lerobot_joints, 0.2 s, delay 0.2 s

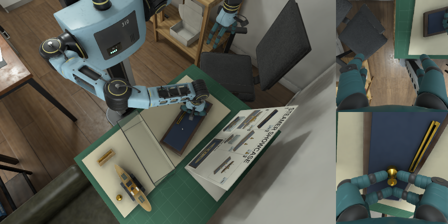R joints 83 -7 -99 54 94 -76 -147, 491 100 858, -5 9 -99, -88 -48 0, 14, tips 19 -15 108, 19 15 108, -19 6 108, -19 -6 108. L joints 148 81 -126 116 106 -105 124, 378 366 1083, 0 0 -100, 0 -100 0, 112, tips 19 66 131, 19 -66 131, -19 -66 131, -19 66 131. Torso joints 683. Base. Camera 702 -278 1687, -32 30 -90, 69 72 0
{"right_j1.pos": 83.2, "right_j2.pos": -7.4, "right_j3.pos": -99.4, "right_j4.pos": 54.4, "right_j5.pos": 94.4, "right_j6.pos": -75.9, "right_j7.pos": -147.2, "right_grip.pos": 12, "right_thumb_x.pos": 18.5, "right_thumb_y.pos": -14.6, "right_thumb_z.pos": 108.2, "right_index_x.pos": 18.6, "right_index_y.pos": 15.4, "right_index_z.pos": 107.8, "right_middle_x.pos": -18.6, "right_middle_y.pos": 6.3, "right_middle_z.pos": 107.8, "right_ring_x.pos": -18.6, "right_ring_y.pos": -5.9, "right_ring_z.pos": 108.1, "left_j1.pos": 147.8, "left_j2.pos": 81.3, "left_j3.pos": -126.4, "left_j4.pos": 115.6, "left_j5.pos": 106.2, "left_j6.pos": -105.4, "left_j7.pos": 123.9, "left_grip.pos": 100, "left_thumb_x.pos": 18.6, "left_thumb_y.pos": 66.1, "left_thumb_z.pos": 131.1, "left_index_x.pos": 18.6, "left_index_y.pos": -66.1, "left_index_z.pos": 131.0, "left_middle_x.pos": -18.6, "left_middle_y.pos": -66.1, "left_middle_z.pos": 131.0, "left_ring_x.pos": -18.6, "left_ring_y.pos": 66.1, "left_ring_z.pos": 131.0, "t1.pos": 683.4, "forward.pos": 0.0, "left.pos": 0.0, "turn_left.pos": 0.0}

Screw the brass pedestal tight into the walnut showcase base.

{"right_j1.pos": 85.6, "right_j2.pos": -6.8, "right_j3.pos": -103.3, "right_j4.pos": 56.7, "right_j5.pos": 92.5, "right_j6.pos": -70.7, "right_j7.pos": -84.1, "right_grip.pos": 0, "right_thumb_x.pos": 18.5, "right_thumb_y.pos": -9.6, "right_thumb_z.pos": 105.3, "right_index_x.pos": 18.6, "right_index_y.pos": 8.9, "right_index_z.pos": 104.4, "right_middle_x.pos": -18.6, "right_middle_y.pos": 0.7, "right_middle_z.pos": 104.3, "right_ring_x.pos": -18.6, "right_ring_y.pos": 0.8, "right_ring_z.pos": 103.6, "left_j1.pos": 147.8, "left_j2.pos": 81.2, "left_j3.pos": -126.4, "left_j4.pos": 115.6, "left_j5.pos": 106.3, "left_j6.pos": -105.4, "left_j7.pos": 123.9, "left_grip.pos": 100, "left_thumb_x.pos": 18.6, "left_thumb_y.pos": 66.1, "left_thumb_z.pos": 131.1, "left_index_x.pos": 18.6, "left_index_y.pos": -66.1, "left_index_z.pos": 131.0, "left_middle_x.pos": -18.6, "left_middle_y.pos": -66.1, "left_middle_z.pos": 131.0, "left_ring_x.pos": -18.6, "left_ring_y.pos": 66.1, "left_ring_z.pos": 131.0, "t1.pos": 682.9, "forward.pos": 0.0, "left.pos": 0.1, "turn_left.pos": 0.0}
